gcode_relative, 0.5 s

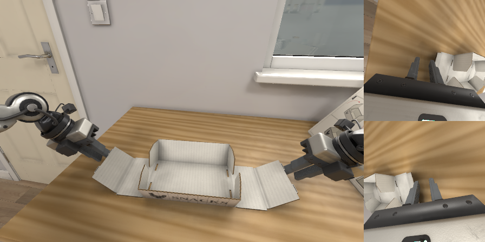R 460 -271 818, 36 39 -85, -9 -89 -45, 25. L 507 247 818, 29 -44 -85, -7 -89 44, 25. Base. Camera 129 3 1143, 88 3 -48, 4 -100 0

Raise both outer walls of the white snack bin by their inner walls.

T1 G91 G1 X3.5 Y57.6 Z25.5 A18.9 B-10.2 C-9.2 S60.3
T2 G91 G1 X-7.3 Y-56.9 Z25.9 A-20.9 B-6.4 C8.4 S60.1
